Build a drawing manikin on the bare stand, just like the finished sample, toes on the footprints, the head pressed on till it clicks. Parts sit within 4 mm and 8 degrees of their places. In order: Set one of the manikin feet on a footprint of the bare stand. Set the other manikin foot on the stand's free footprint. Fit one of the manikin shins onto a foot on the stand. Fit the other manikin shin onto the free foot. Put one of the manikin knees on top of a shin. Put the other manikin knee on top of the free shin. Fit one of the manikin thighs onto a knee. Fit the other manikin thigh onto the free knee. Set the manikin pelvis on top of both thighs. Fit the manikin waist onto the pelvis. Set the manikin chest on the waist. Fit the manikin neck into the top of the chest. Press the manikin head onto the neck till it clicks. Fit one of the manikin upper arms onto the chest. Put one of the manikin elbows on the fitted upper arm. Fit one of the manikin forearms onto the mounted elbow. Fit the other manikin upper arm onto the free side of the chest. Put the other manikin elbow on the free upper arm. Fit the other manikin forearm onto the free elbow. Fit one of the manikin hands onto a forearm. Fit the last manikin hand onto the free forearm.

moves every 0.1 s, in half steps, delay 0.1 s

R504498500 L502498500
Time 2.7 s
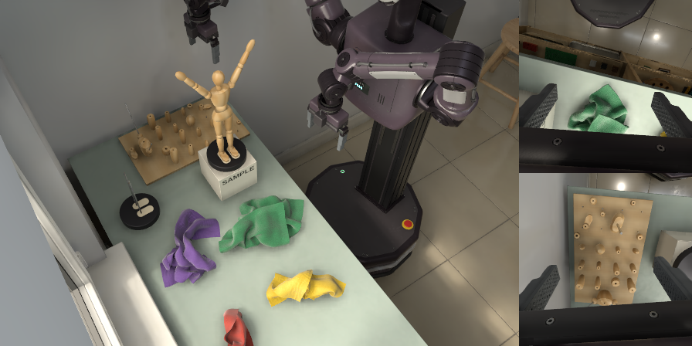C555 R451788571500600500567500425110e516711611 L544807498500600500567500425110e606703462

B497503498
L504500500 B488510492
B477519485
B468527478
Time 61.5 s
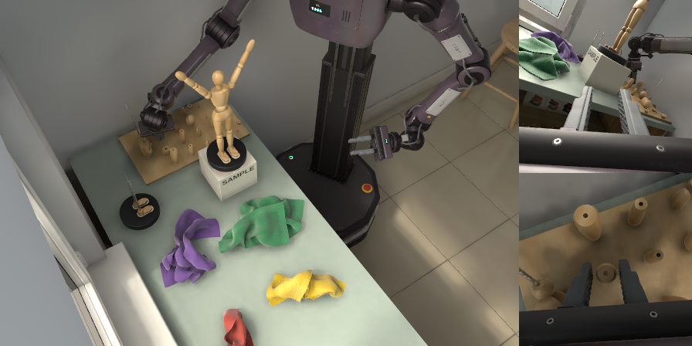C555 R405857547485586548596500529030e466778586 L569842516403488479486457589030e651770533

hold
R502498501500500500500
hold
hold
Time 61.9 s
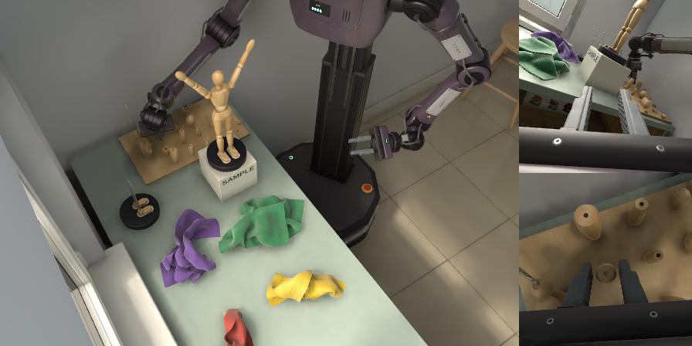C555 R405856547485587548595500530028e467778586 L569842516403488479486457589030e651770533

hold
hold
hold
R502480501
R502456501
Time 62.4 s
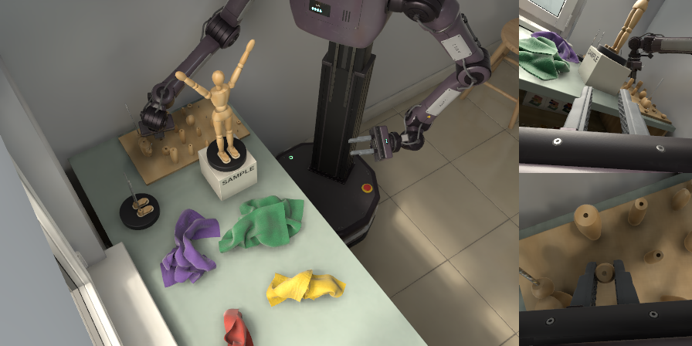C555 R405855547485587548595500530019e467778587 L569842516403488479486457589030e651770533

R502430501
R501410498500498500500
R499404488499488497500
R498408472496480494500
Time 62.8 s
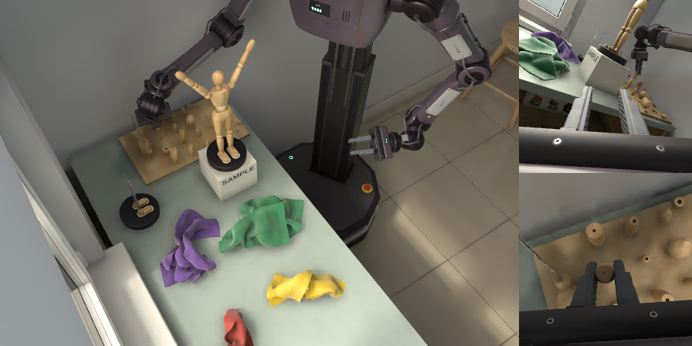C555 R405839546484587547595500532019e469780589 L569842516403488479486457589030e651770533

R496422463495472493500
R495438455494468495500
R496450454494466495500
R495456455494466495500
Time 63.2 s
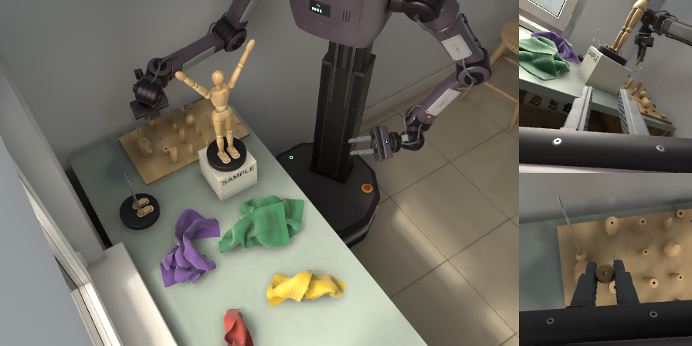C555 R404824537479590539585498552019e471781585 L569842516403488479486457589030e651770533

R495460455494466495500
R496462454493466497500
R496466454495466497500
R495468455495464497500
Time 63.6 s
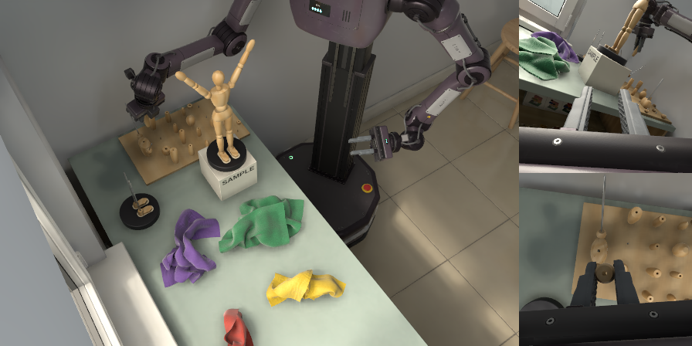C555 R403815527473592528569498573019e472780579 L569842516403488479486457589030e651770533

R497468456495464497500
R497468456496466500500
R496468454496466500500
R497470456496466500500
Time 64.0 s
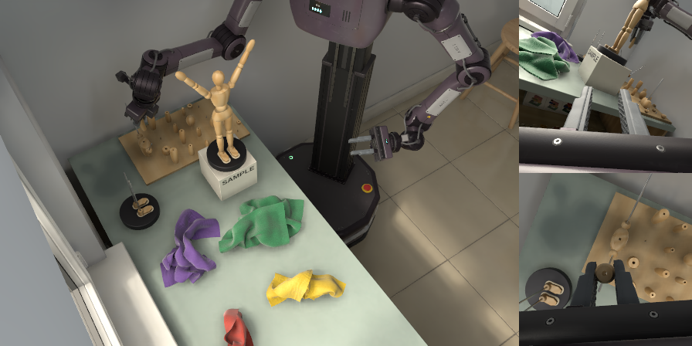C555 R402808517468593517546500589019e471779574 L569842516403488479486457589030e651770533

R497470456496466503500
R495470455496464503500
R495472455496464503500
R497472456496466503500
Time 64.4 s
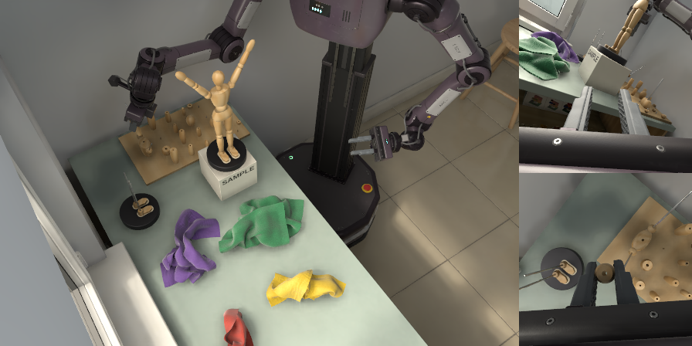C555 R400802506464593505520503598019e470777568 L569842516403488479486457589030e651770533

R497474456498466504500
R497474456497466505500
R497474456497466505500
R497476456499464506500
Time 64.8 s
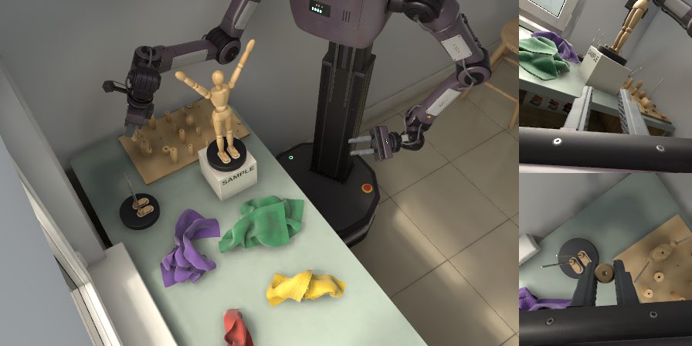C555 R399796496461592494494504600019e467774564 L569842516403488479486457589030e651770533

R497478456498464508500
R497480456498466508500
R497486456500466509500
R497494456500466509500
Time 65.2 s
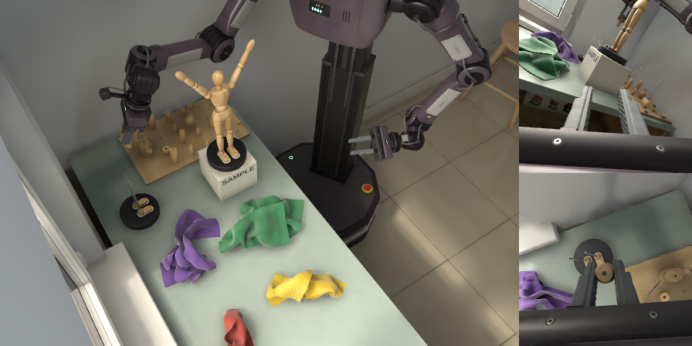C555 R398792485459589483467503594019e463770562 L569842516403488479486457589030e651770533

R497512459498468508500
R499528464498472508500
R499540479499482506500
R500538496
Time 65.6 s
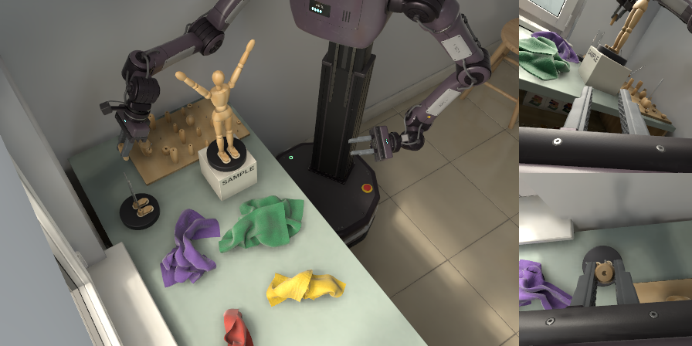C555 R397796476458587474447500585019e455766565 L569842516403488479486457589030e651770533

R502524501
hold
hold
hold
R491504496
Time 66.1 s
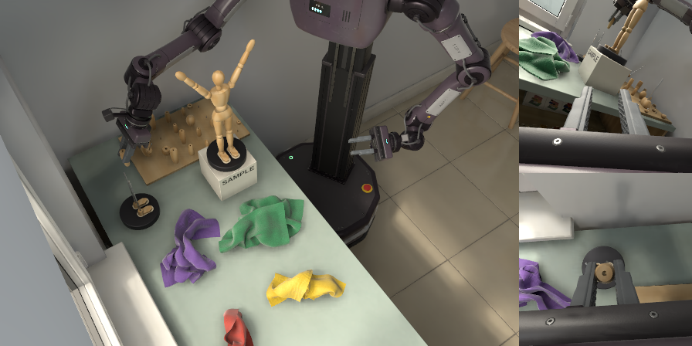C555 R397801476458587473446500584019e453765568 L569842516403488479486457589030e651770533

R483512490
R483518490
R487522494498500499500e499496497
R494518499
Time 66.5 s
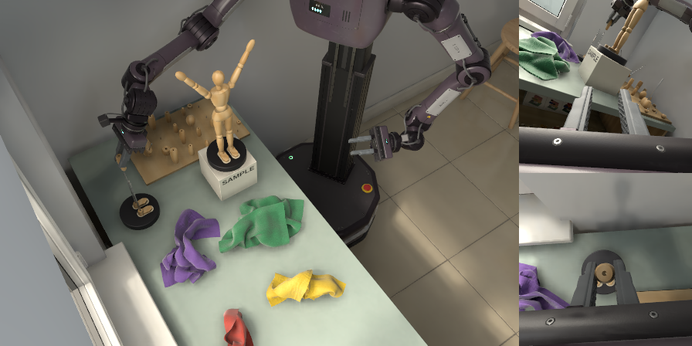C555 R393805473458587473446500584019e452763567 L569842516403488479486457589030e651770533

R501512503
R504510502
R502510501
R501512503
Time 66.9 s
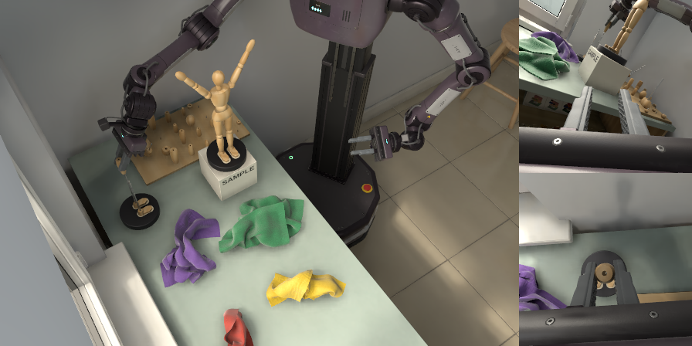C555 R393808473458587472446501584019e452763567 L569842516403488479486457589030e650770533

R501510503
hold
hold
hold
R502516501
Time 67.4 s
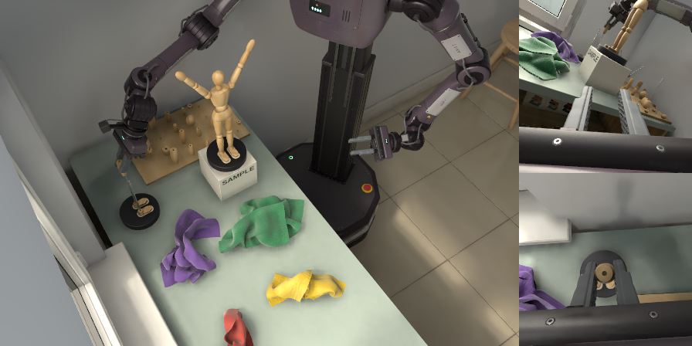C555 R393810473458587472446501584019e452763568 L569842516403488479486457589030e650770533

R502538501
R501560503
R501572503
R502578501
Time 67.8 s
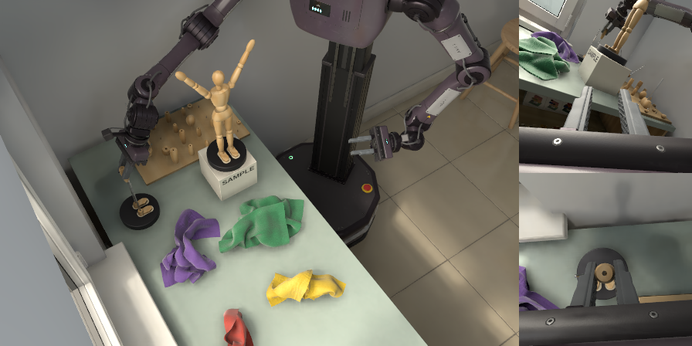C555 R393822474458587473446500584019e452763568 L569842516403488479486457589030e650770533

R502580501
R502580501
R502574501
R502562501
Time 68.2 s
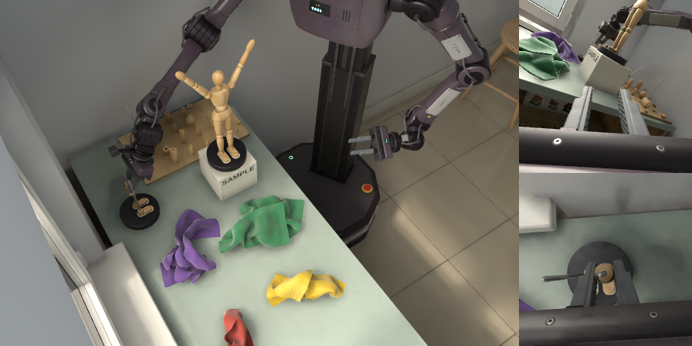C555 R393840473458587473446500584019e454764565 L569842516403488479486457589030e650770533

R502548501
R504530502
R501518503
hold
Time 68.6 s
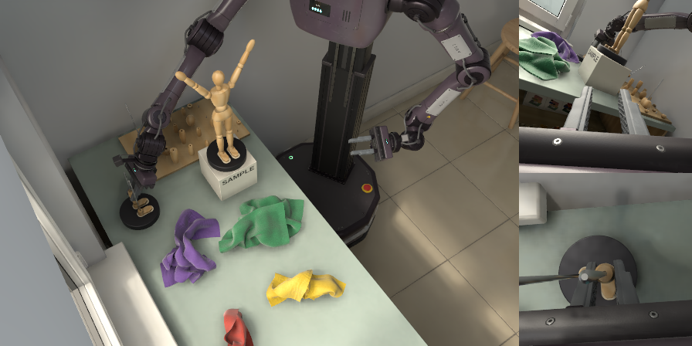C555 R393848474458587472446501584019e455764561 L569842516403488479486457589030e650770533

R504500502
hold
hold
R501498503500500500510
R501498503500500500508
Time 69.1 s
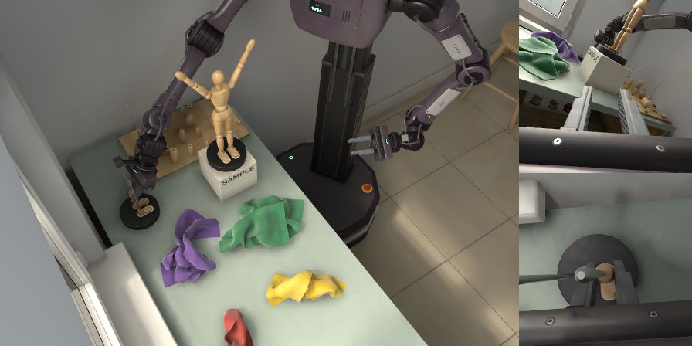C555 R393849473458587472446500584019e456764560 L569842516403488479486457589030e650770533

hold
hold
R502494501
R502476501e498504508
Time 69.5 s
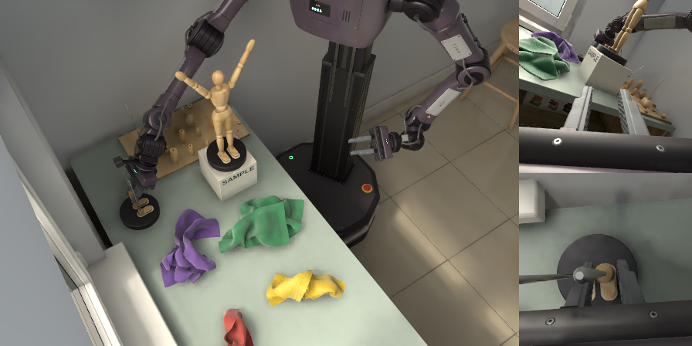C555 R393849473458587472446500584027e456764560 L569842516403488479486457589030e650770533

R501454503e494506522
R501426503
R501404503
R502394501
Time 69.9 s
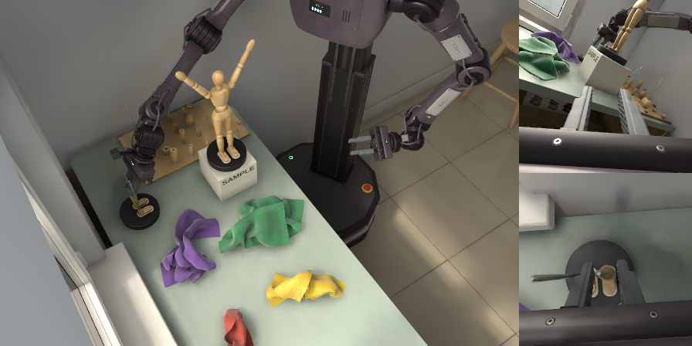C555 R393837473458586472446500584027e454765565 L569842516403488479486457589030e651770533

R502392501
R500392500
R502394501e500496487
R501400503e506498478
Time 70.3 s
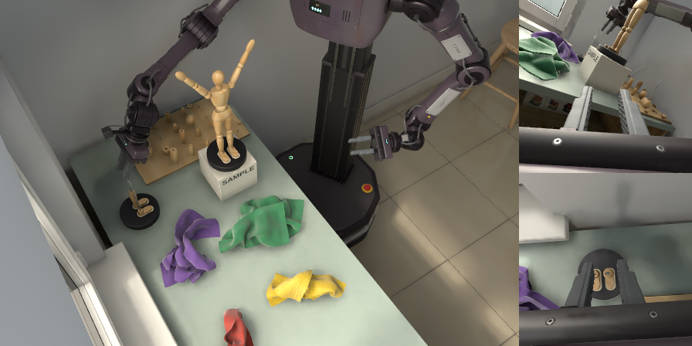C555 R393813473458586472446500584027e451763569 L569842516403488479486457589030e651770533

R501414507501504498500
R500450522500514500500
R504490537497526501500
R505512549498532499500
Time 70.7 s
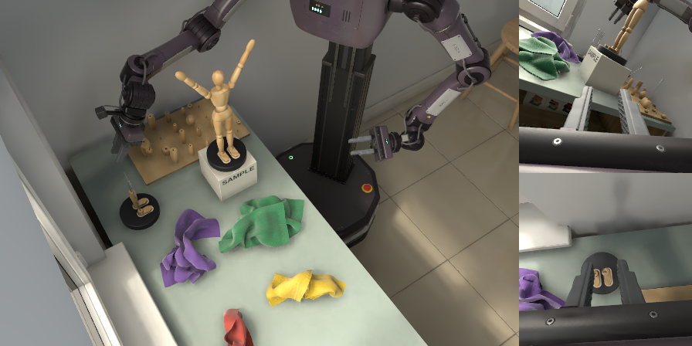C555 R393799478455586476455501589027e453765568 L569842516403488479486457589030e651770533

R507520554498536499500
R514522553496536498500
R516520554495536497504
R519520553495536496500
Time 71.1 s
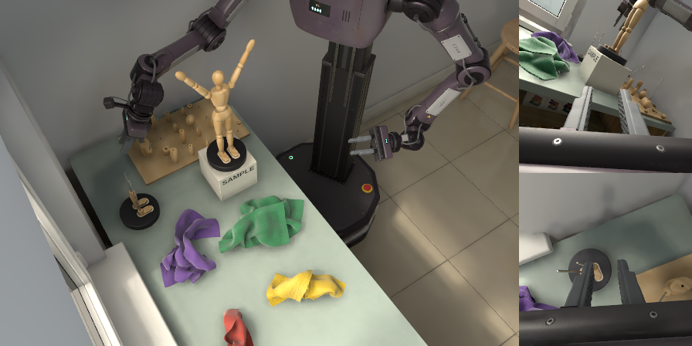C555 R396804490451586486481505598027e458771575 L569842516403488479486457589030e651770533

R521520554497536496500
R522520555497536496500
R522520557497536496500
R522524555497536496500
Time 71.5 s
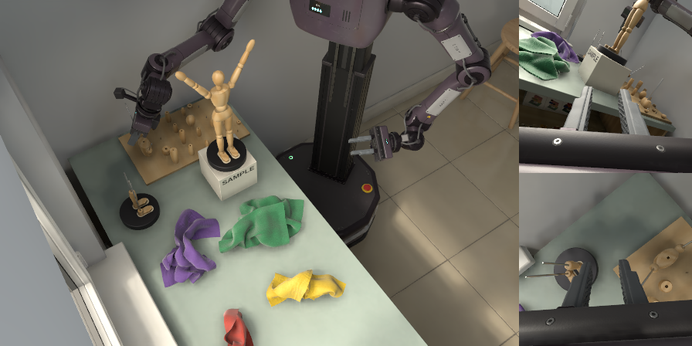C555 R400808500452587496505507600031e462775579 L569842516403488479486457589030e651770533

R521524554495536496500
R522526555496536494500
R523526553498536495500
R526528552500536496500
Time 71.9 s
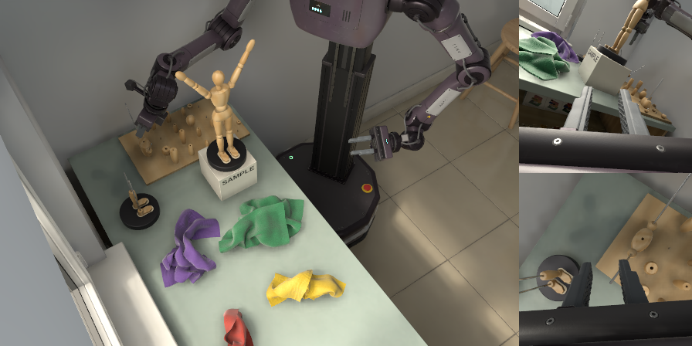C555 R404814512456589507533509594031e468779585 L569842516403488479486457589030e651770533

R524530551499536497500
R525532550497536496500
R528532549498536495500
R529532545501536494500
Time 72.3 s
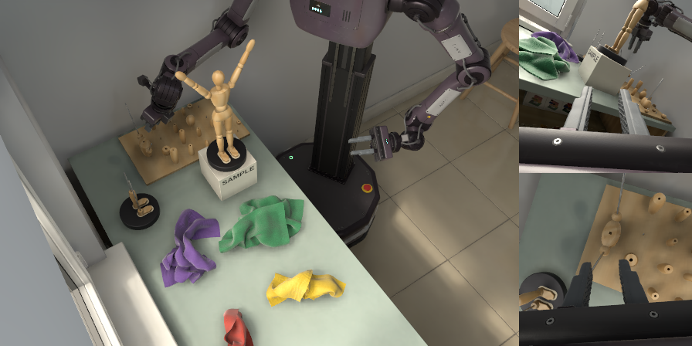C555 R410821523462591517558510581031e473781590 L569842516403488479486457589030e651770533

R531534541501534494500
R532536540500534496500
R532534540500536496500
R533534538501536494500
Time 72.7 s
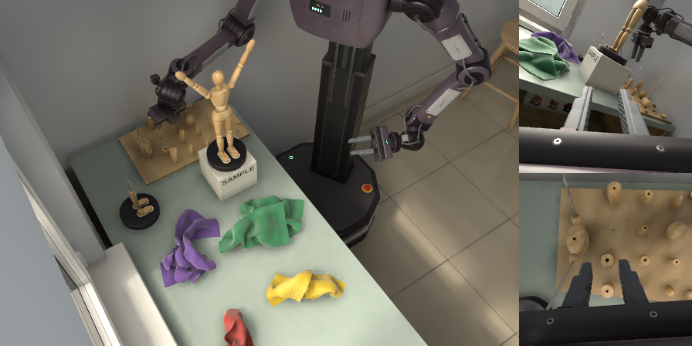C555 R417829532471592526578507562031e478783594 L569842516403488479486457589030e651770533

R536536537503536495500
R536540535503536495500
R534542532503532495500
R525542523503522495500
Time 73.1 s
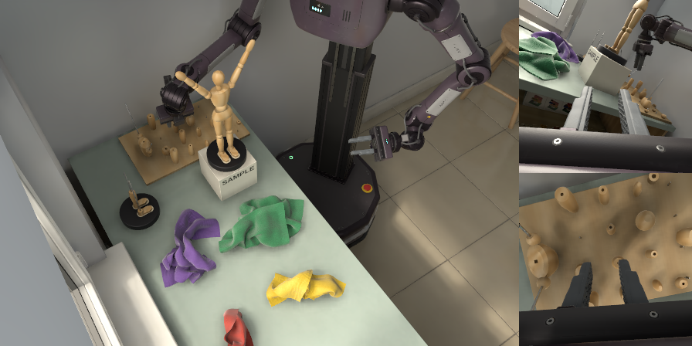C555 R424837540484593534592502538031e483784596 L569842516403488479486457589030e651770533

R515538511501514498500
R506522505
R501506503
hold
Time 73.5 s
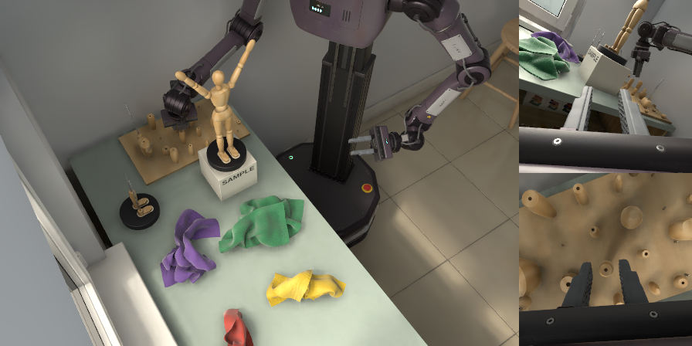C555 R427844542489593536596500530031e485785596 L569842516403488479486457589030e651770533

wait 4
R499500502
hold
hold
hold
R500518500
R502536501501500498500
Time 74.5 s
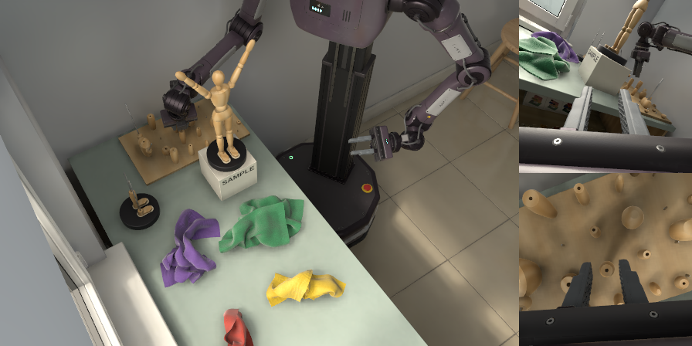C555 R427844542488593536595500530031e485785596 L569842516403488479486457589030e651770533

R502540501
R500538500
R501534503
R501526503
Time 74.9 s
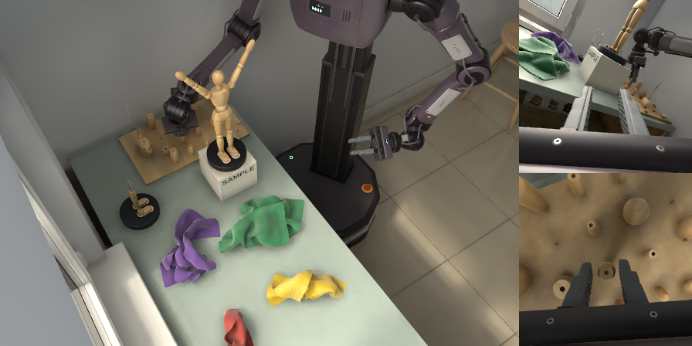C555 R427853542489593536595499530031e483784595 L569842516403488479486457589030e651770533

R502514501
hold
hold
R502500501500500500480
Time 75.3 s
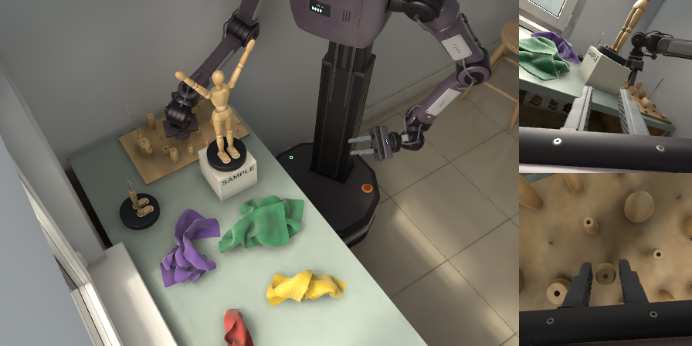C555 R427857542489593536595499530031e482784594 L569842516403488479486457589030e651770533

hold
R499498502
R499498502
hold
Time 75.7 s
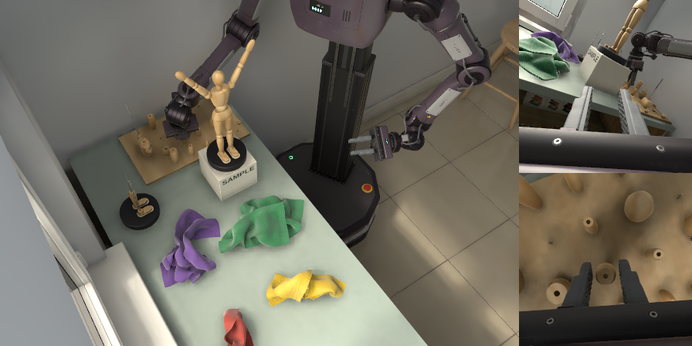C555 R427857542489593536595499530024e482784594 L569842516403488479486457589030e651770533

hold
hold
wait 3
R502480501
R500456500
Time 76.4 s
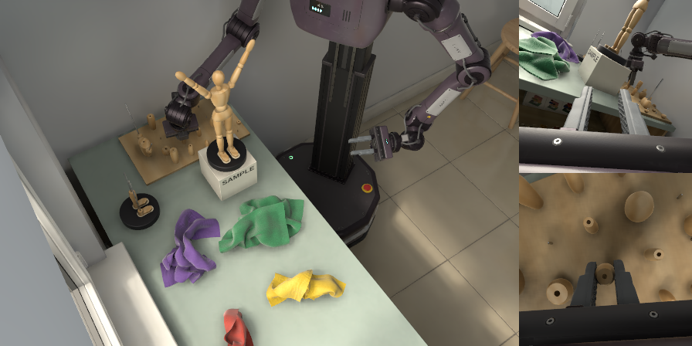C555 R427855542489593536595499530018e483784595 L569842516403488479486457589030e651770533

R497436501499498502500
R491428500499494502500
R468432489498482504500
R445442476497472507500
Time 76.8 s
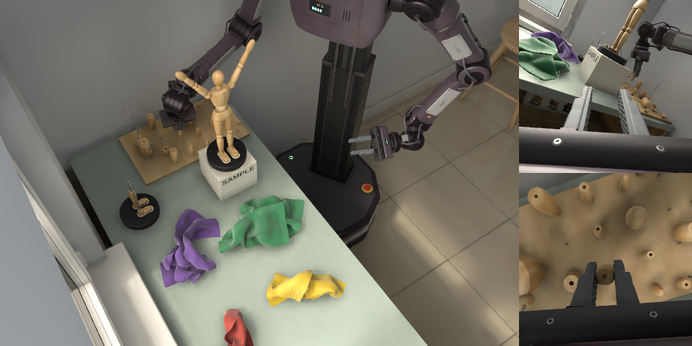C555 R423841541485593534593502536018e483784595 L569842516403488479486457589030e651770533

R433450468498468508500
R434454466499466506500
R438454464497464505500
R441454461497464505500
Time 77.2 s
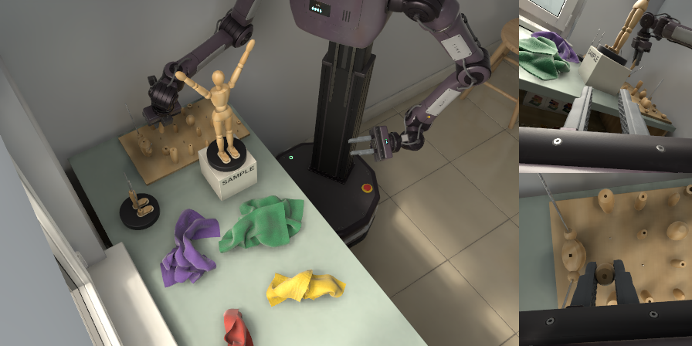C555 R410831534474592528582506556018e477783592 L569842516403488479486457589030e651770533

R446454459500464504500
R447452457500464504500
R449450454499464502500
R451446454499464502500
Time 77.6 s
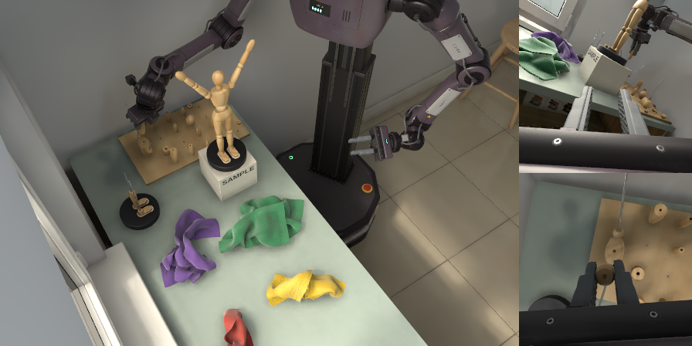C555 R398821524464591519563508577018e469779587 L569842516403488479486457589030e651770533

R454440452500464504500
R455436450500466504500
R454430447501466503500
R457424446501466503500
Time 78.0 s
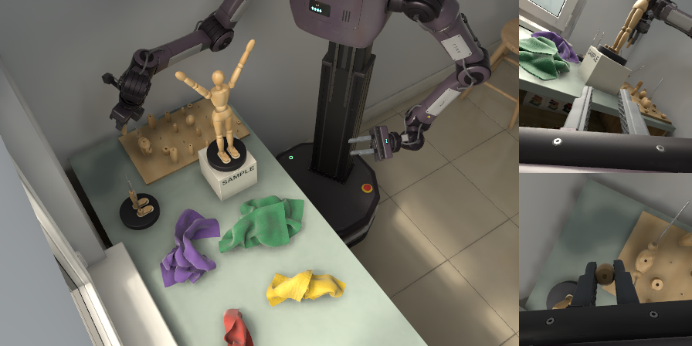C555 R385806511458591508537509593018e460772576 L569842516403488479486457589030e651770533

R458418449500472504500
R459416452499478506500
R462412453499484506500
R469410454500490504500
